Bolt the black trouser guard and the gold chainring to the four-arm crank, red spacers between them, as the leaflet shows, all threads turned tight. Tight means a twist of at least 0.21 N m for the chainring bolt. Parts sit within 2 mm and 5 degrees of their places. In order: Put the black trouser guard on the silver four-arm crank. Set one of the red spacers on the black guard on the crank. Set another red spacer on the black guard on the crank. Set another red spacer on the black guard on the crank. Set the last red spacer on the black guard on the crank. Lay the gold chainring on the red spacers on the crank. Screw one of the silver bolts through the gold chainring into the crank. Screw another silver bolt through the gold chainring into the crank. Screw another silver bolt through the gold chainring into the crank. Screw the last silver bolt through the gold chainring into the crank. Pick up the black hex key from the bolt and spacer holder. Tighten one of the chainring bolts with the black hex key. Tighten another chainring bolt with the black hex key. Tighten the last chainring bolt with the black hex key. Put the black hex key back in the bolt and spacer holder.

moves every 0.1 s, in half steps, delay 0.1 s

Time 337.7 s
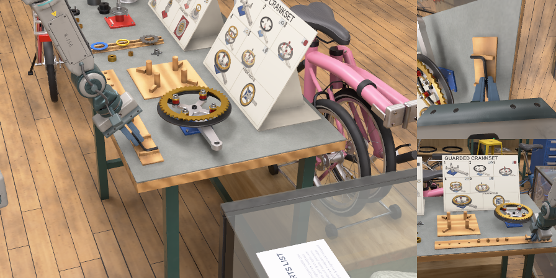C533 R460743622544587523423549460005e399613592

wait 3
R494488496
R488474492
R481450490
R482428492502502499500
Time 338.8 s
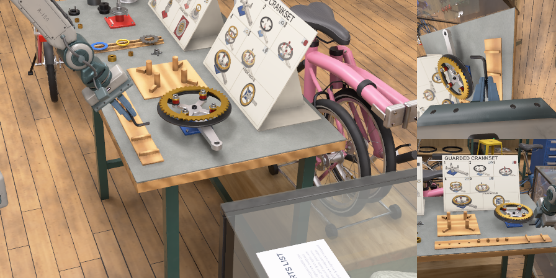C533 R457719619551583522420556478005e375602585

R528444504545566484500
R543454506552566483500
R560470504559566487500e524506497
R568478509566566488500e546512492
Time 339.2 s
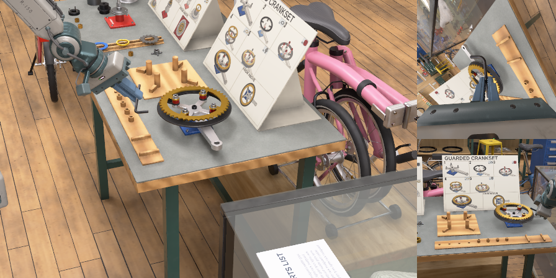C533 R465709621570569521429560538005e371602588

R571486510574564491500
R570490513580558495500
R568494513584554500500
R568496513588554505500
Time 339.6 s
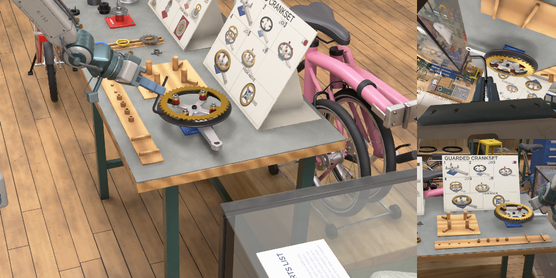C533 R479707623581555522459524588005e384606584

R566498514593552512500
R566498514596550517500e565534448
R565498512599548525500
R565500512600548528500
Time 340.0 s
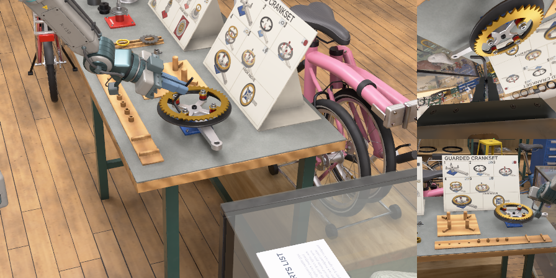C533 R493706627583549527496457590005e398613575

R564504515600548533500
R564510515599548537500
R561516512587542534500
R557524512567532527500
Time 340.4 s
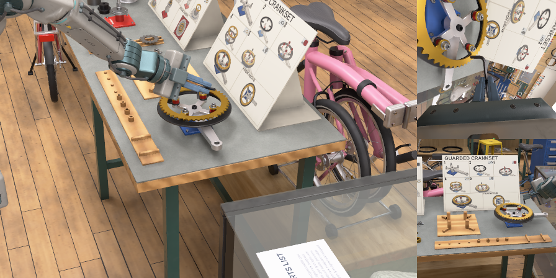C533 R507708629581549533537415537005e410624563

R539530510538518515500
R522532506516508507500
R507524501
R500518500e513518488
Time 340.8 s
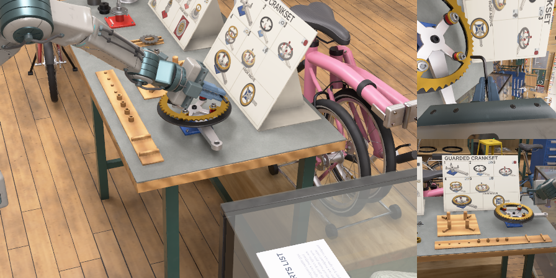C533 R513714631580550534546413518005e418632559

Re507512491
R499504498
hold
hold
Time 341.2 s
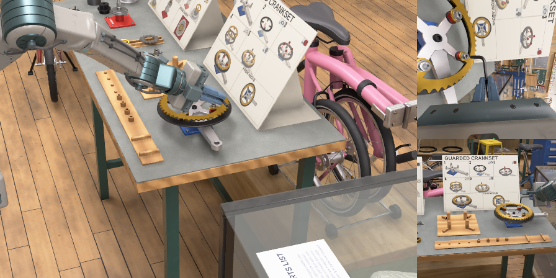C533 R513715631580550534546413518005e419634557

R501508502
R502516506
R502518504
R500514500
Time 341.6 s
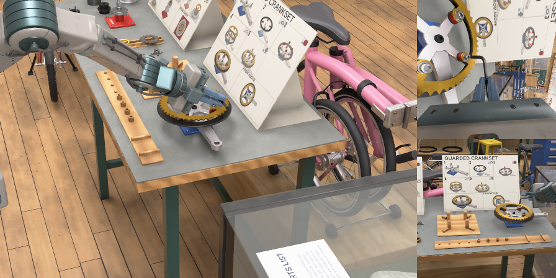C533 R513718631580550534546413519005e420636557

R499510498
R500508500
R496506500500508500500
R492502497500514500500
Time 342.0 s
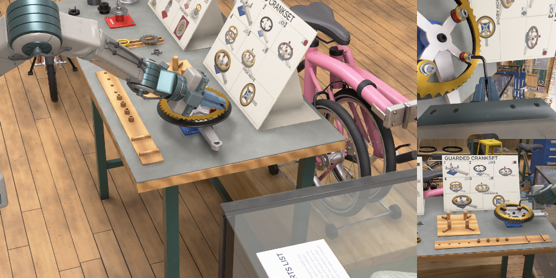C533 R513719631580550533546413517005e421637558

R493500499500512500500
hold
hold
R497502499500504500500
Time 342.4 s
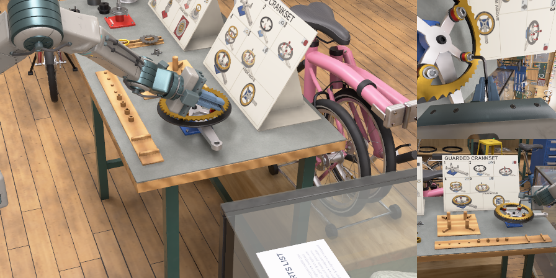C533 R512719631582549528547413515005e421636560

R496502500500510500500
R490502497500522500500
R486502497500532500500
R481502497498538501500
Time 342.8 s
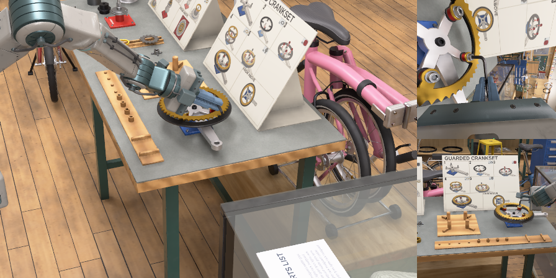C533 R510719630586549516548413508005e421634566

R480502499501540502500
R480502499501540502500
R479502502501540502500
R480502504501540502500
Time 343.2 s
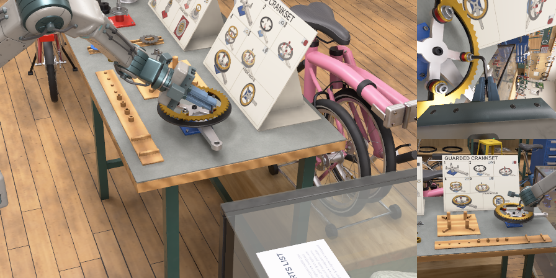C533 R507720630587549491549413494005e423633577

R480502504501538502500e515516542
R486502503501524502500
hold
R501502502503492501500
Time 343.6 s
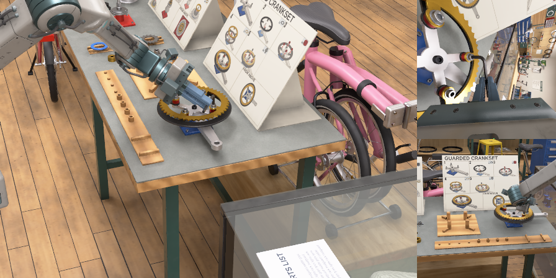C533 R505720630584549476547413486005e424635583

R504500500501482502500
R503500501500484500500
hold
hold
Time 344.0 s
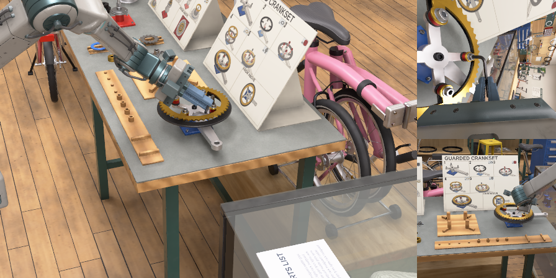C533 R505720630585549483548413489005e424634580

R501500502
R501498502
R501490502
R499480503
R494474507500490500500
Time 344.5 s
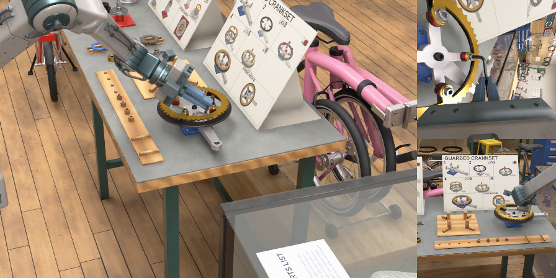C533 R505719630585549483548413490005e423633580

R489474511501480502500
R484480513501470502500
R479488517500466500500
R476494521500464500500
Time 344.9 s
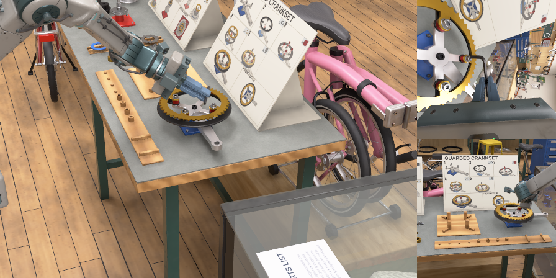C533 R502714633587550497550413498005e417628575

R477498522501464502500e484490461
R476498521499464503500
R476500521499464503500
R474500521501464502500
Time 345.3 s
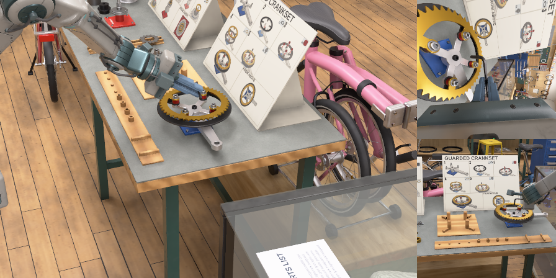C533 R497713637584551519550414511005e414626568

R473500519501464502500
R472502520501466502500
R472502520500470500500
R478506515500480500500
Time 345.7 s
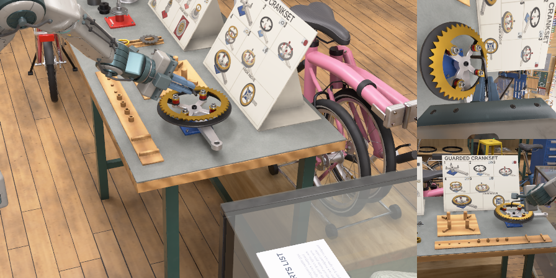C533 R491714641576552539546414523005e412626560

R488508507
hold
hold
hold
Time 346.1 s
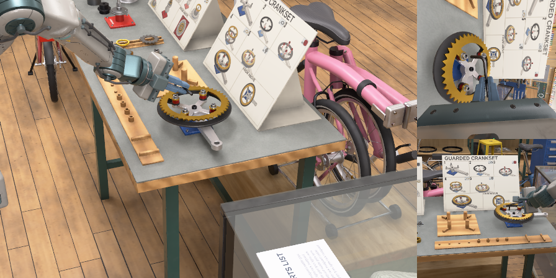C533 R489715643574552543545414526005e413627559

hold
R498510501
R498518501
R498520501
R500514500
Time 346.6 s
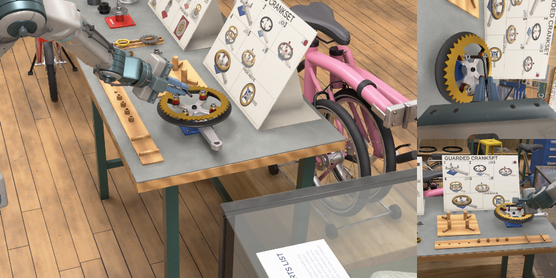C533 R489717643574552543545414526005e415629559

R500510500
R500508500500502500500
R495506498500510500500
R492506497498516501500
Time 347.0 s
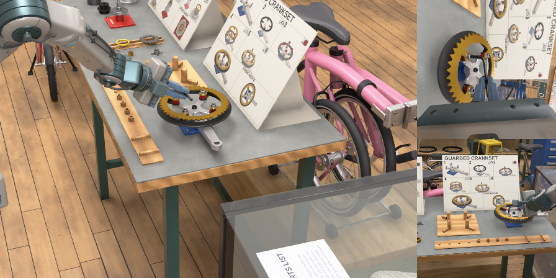C533 R489719643575551542545414525005e416630559

hold
R497500499501504502500
hold
hold
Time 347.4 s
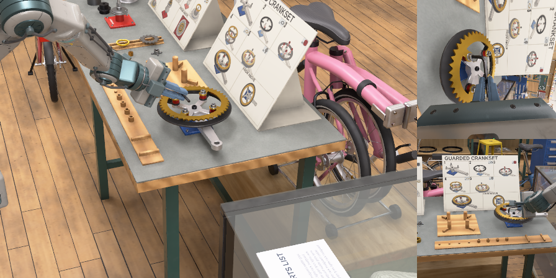C533 R488719642577552537547414522005e416629562

R497502499500504500500
R495502498500510500500
R490502496500522500500e504496526
R485502495498532501500
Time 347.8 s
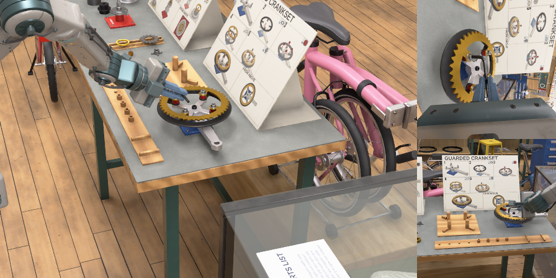C533 R488720642579551533548414519005e416629564

R481502495499538503500
R479504496501540502500
R480504498501540502500
R480504499501538502500
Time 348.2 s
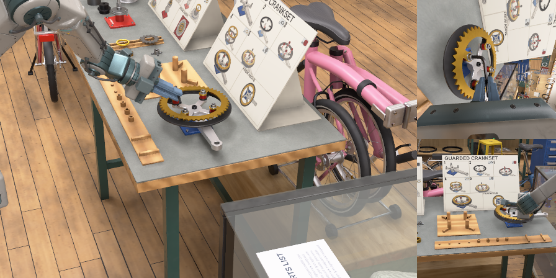C533 R484720641585551510551414506005e417628576

R478504500499540503500e514512550
R479502502501538502500
R484502502501524502500
R493502503501506502500
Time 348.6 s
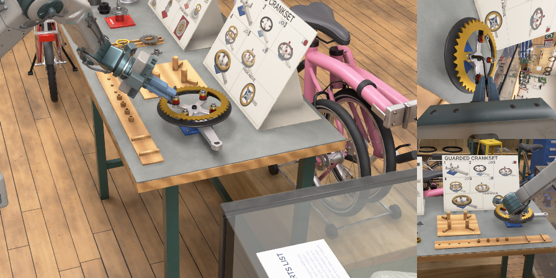C533 R481720640585551487551414492005e419630585

R501502502501492502500
R503502501501484502500
R503500501501486502500
R501498502500492500500
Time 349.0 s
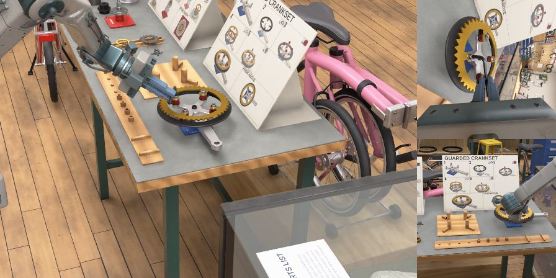C533 R481720640585552492552415494005e419629582

hold
hold
R499490503
R502480504
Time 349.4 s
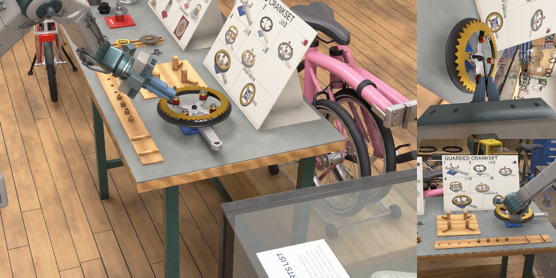C533 R481720640585552493552415496005e418628582

R513470506500490500500
R527470508501482502500
R541480511501474502500e494496464
R550490516501466502500
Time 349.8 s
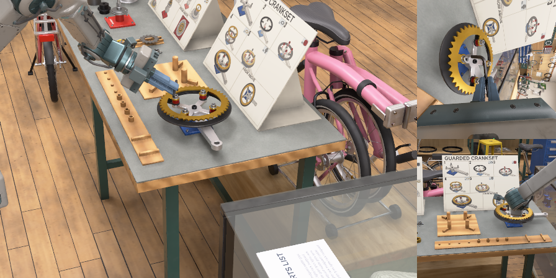C533 R485714642585553500553415500005e415625578

R552498518499462503500
R551498518498462501500
R551498520500462500500
R551500518501464502500
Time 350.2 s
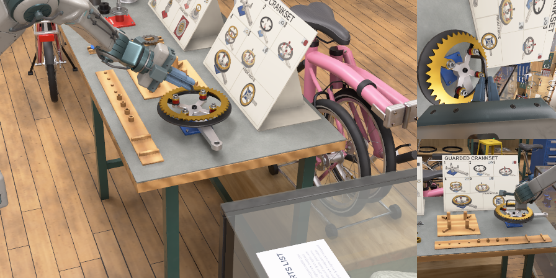C533 R495713646582554522551416515005e417628571

R550502516501466502500
R547502515501470502500
R534506510
R517506504500494500500
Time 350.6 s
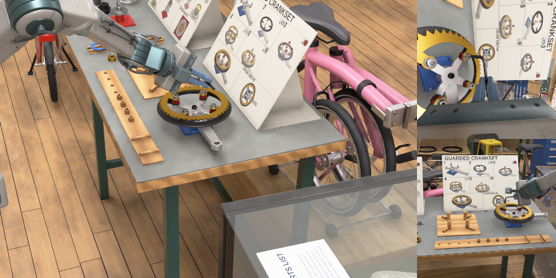C533 R506714650574555540548416526005e420632567

R503506503
hold
hold
hold
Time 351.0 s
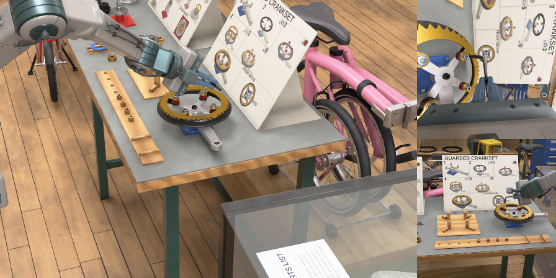C533 R507715650573555540548416527005e421633567

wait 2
R500508500e506510493
R499516498e511516491
R499518498e512516493
R500514500e509512496
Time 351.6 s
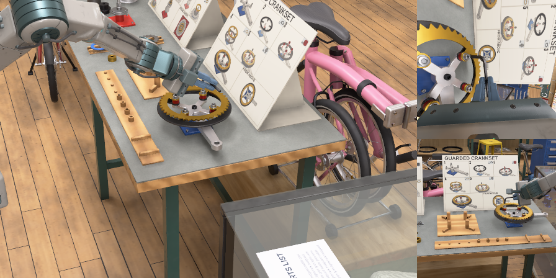C533 R507717650574555540547416527005e423636566

R498512501e507510497
R498510501500502500500e506508500
R495506498500510500500e503502507
R494502496500516500500
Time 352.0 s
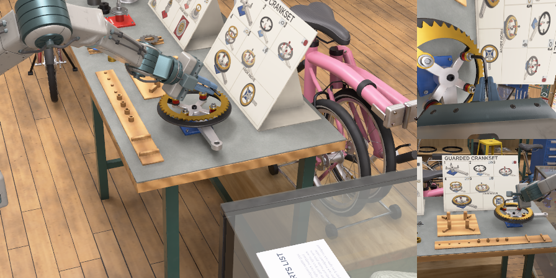C533 R507719650574554539548416526005e424637566

R495500498
R497500499
hold
hold
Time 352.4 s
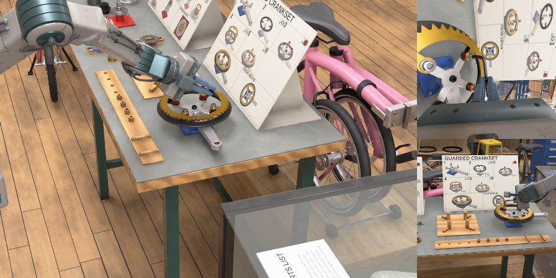C533 R506719649577554535549416523005e424637567

R497500499498504501500
R495502498498510501500
R490502496500522500500
R485502495501532502500
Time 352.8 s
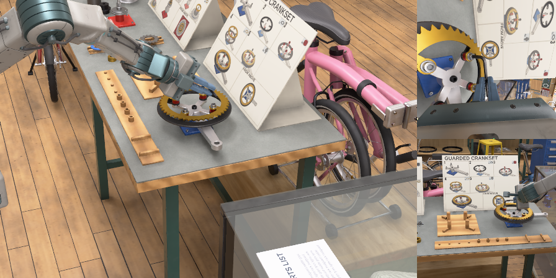C533 R505719649578554530550416520005e424636570

R483502496499538503500
R481502497498540501500
R480502498500540500500
R480502499501540502500e508510546
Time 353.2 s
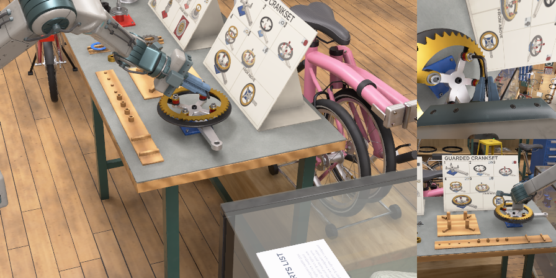C533 R502719648584554508554416506005e424635581

R480502499501540502500
R481502501501538502500
R486502502501524502500
R493502503501508502500
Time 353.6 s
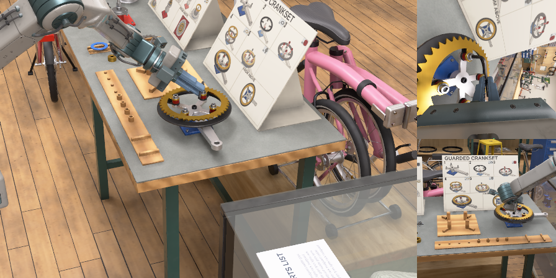C533 R499719648583554485554416491005e425637589

R501502502501492502500
R504500500501484502500
R504500500501486502500
hold
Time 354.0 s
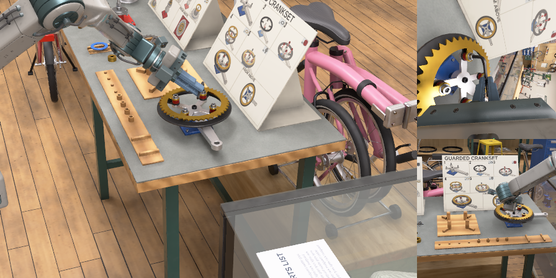C533 R499720648583555490555417494005e425636587

R499498503500498500500
hold
hold
R499488503
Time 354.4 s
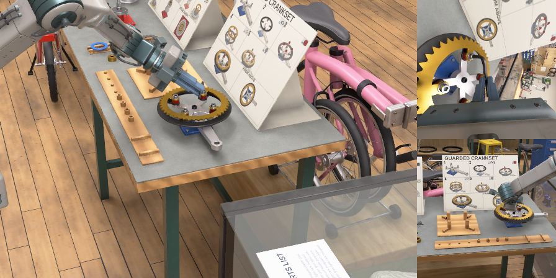C533 R499720648583555490555417495005e425636587

R499478498502498499500
R497470486502490499500
R495472467500482500500
R495480450499472503500e465464430
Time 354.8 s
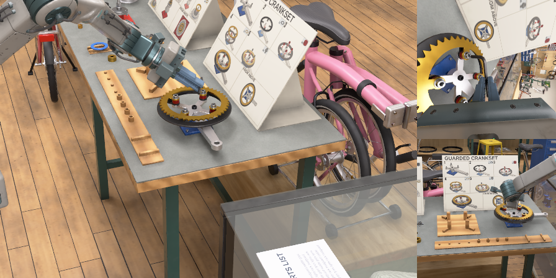C533 R499715645584555497555416498005e420631582

R491490441499466503500e462468416
R488498438499462503500e460474413
R486500439499462503500
R486500439499464503500
